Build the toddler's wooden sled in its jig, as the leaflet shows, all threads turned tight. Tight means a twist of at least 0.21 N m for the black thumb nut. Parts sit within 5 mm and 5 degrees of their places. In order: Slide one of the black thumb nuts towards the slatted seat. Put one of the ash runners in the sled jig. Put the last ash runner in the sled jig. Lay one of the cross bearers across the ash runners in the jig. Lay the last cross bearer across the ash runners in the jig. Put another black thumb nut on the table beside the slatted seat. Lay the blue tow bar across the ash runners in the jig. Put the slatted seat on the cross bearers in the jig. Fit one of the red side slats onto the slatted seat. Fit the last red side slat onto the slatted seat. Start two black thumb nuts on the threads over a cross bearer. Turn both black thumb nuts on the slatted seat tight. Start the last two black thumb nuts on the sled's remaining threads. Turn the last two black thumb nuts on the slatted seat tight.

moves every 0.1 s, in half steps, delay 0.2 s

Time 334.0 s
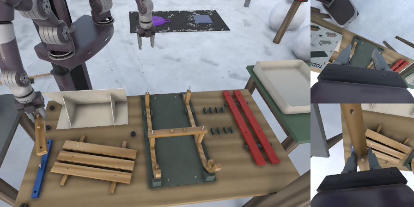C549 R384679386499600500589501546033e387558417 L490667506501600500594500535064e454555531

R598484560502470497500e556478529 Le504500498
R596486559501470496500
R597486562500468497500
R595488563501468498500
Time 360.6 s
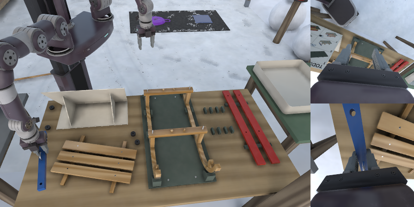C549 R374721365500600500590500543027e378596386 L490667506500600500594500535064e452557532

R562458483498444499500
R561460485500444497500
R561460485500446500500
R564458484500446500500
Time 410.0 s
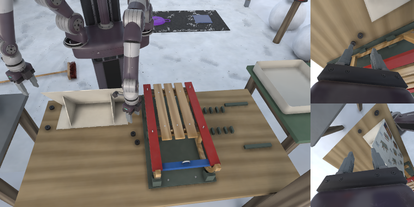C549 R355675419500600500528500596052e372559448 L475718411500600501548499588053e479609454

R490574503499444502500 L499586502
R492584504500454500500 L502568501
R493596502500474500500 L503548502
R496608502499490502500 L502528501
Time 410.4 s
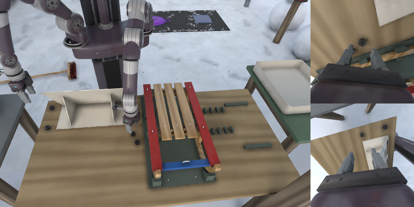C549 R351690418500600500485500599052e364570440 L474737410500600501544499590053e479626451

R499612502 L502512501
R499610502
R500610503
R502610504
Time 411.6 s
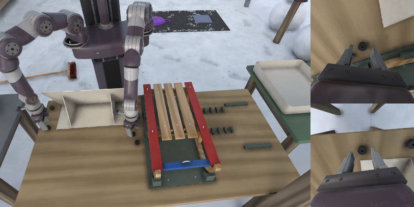C549 R350743418500600500477500597052e354616425 L474743410500600500545500589053e479629451

Re504502508
Re504500508
Re502502507
hold
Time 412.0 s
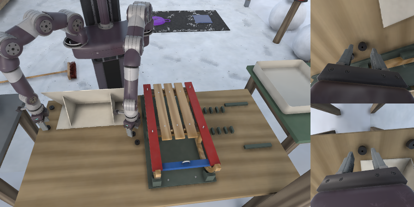C549 R350743418500600500477500597052e354616426 L474743410500600500545500589053e479629451

R500500503
R500516503
R502530501500502500500
R502532501
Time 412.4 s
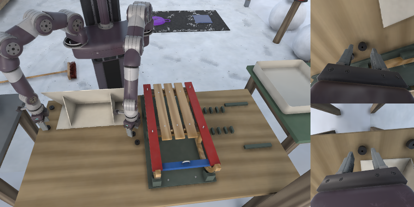C549 R350743418500600500477500597052e354617426 L474743410500600500545500589053e479629451

R500524503e507530511
R500512503e510518513
hold
hold
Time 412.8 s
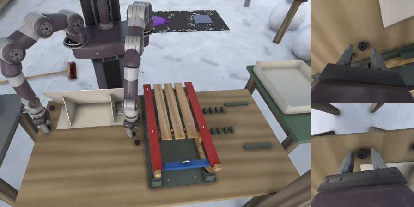C549 R350750418500600500478500598052e355623427 L474743410500600500545500589053e479629451

R500498503500500500460
R500498503500500500460
R502498501500500500460
R502498501500500500490
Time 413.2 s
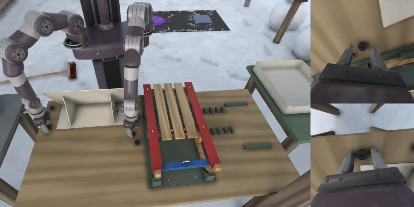C549 R350750418500600500478500598032e355623427 L474743410500600500545500589053e479629451

R502494501500500500490
R501476498500498500490
R502454491500494500500
R503428477500486500500
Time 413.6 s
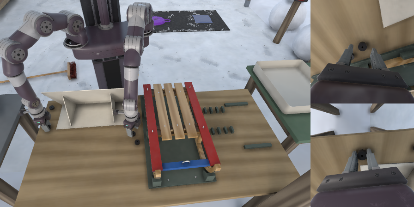C549 R350749418500600500478500598029e356622427 L474743410500600500545500589053e479629451

R505410468500480500500
R504402463500476500500
R506402461500476500500
R506404461501476498500e523424500
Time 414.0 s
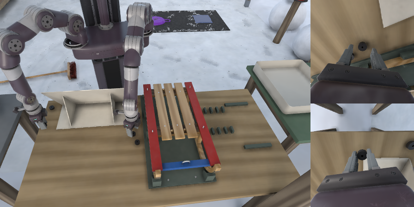C549 R350733413500600500467500595029e359606427 L474743410500600500545500589053e479629451

R506410464501478498500
R502426471500482500500
R505446481500488500500
R503470490
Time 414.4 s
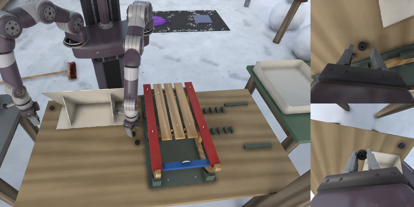C549 R351714404500600500452500588029e364591428 L474743410500600500545500589053e479629451

R501488498
hold
hold
L500516503
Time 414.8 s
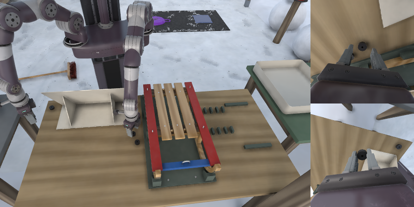C549 R351709402500600500449500586029e365588428 L474743410500600500545500589053e479629451

L500534503500502503500
L502536504
L502524504500500500460
L500512503500500500460
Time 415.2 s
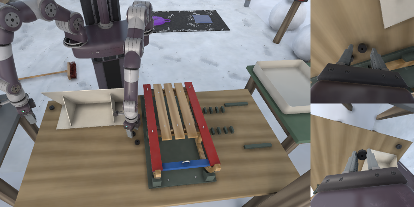C549 R351709402500600500449500586029e365588428 L474748410499600501546500589053e479635452

L500504503500500500460
L500500503500500500490
R502494501500498500500 L500496503500500500490
R503468502500494500500 L500476503500500500490
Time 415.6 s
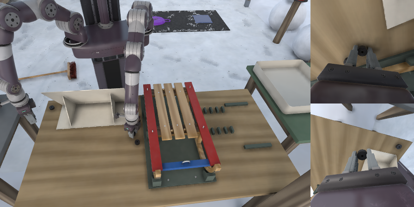C549 R351709402500600500449500586029e365588428 L474750410499600501546499589029e479637452

R505438504500488500500 L502448501
R511412509500482500500 L503420505
R521400512500476500500 L507400508
R535398517500474500500 L513390510
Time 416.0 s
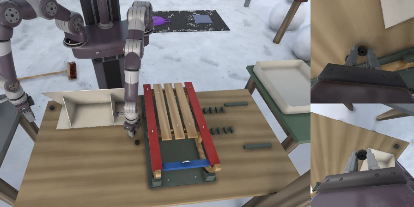C549 R352701402500600500444500583029e368579432 L474743410499600501546500589029e479627451

R549406521501472498500 L520392513502496501500
R567416528501472498500 L529394518502484501500
R579432535501470498500 L540402524501468498500
R588450540501468498500 L555418534501454498500
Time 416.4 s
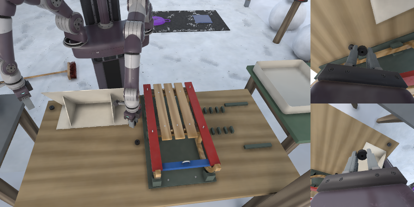C549 R358682405499600499431500572029e375566440 L477724412499600500545500589029e481610453

R594464542501468498500 L569436542501446498500
R599476546501468498500 L578458547501442498500
R601486550501468498500 L581480549501442498500
R600496551501466498500 L580492551500442500500
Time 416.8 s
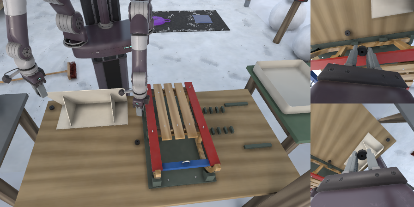C549 R379671414499600499415500552029e390554452 L489705419500600500511500599029e490590461

R600504554501464498500 L579494552500440500500
R596510556500466497500 L577496551501440498500
R596512556500466497500 L574496551501440498500e544492528
R595518558501466498500e548504510 L573498550500440500500e542494531
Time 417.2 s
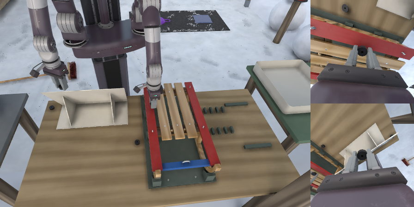C549 R397670423499600500405499532029e398552457 L504703428499600499474500596029e497587465

R594522559502464497500e553506501 L571500552500440500500
R592524558501464496500e558510498 L571500552501440498500
R591528559501466498500 L570500553501442498500
R591530559501466498500 L570500556501442498500
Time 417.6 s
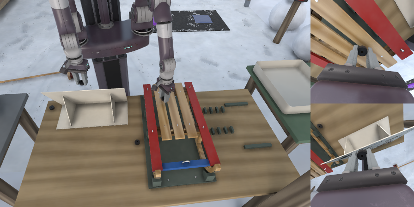C549 R419674437499600499400499504029e411553460 L521703440499600499431500573029e509585473

R592532561502466497500 L571500559501440498500
R592530558501466496500 L574500561501440498500
R592530555500468497500 L574500564501440498500
R594530555501466498500 L576500568501440498500
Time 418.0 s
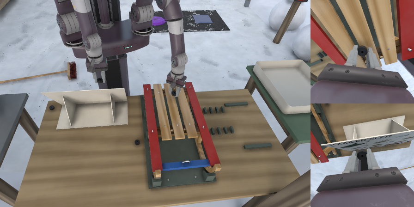C549 R437681448499600500402499480029e426557463 L535704451499600500407500537029e519584479

R595530550501468498500 L574500567501444498500
R596530543502470497500 L568500562501452498500
R598528537502470497500 L559500555501462498500
R600524529501472498500 L538504538501474498500
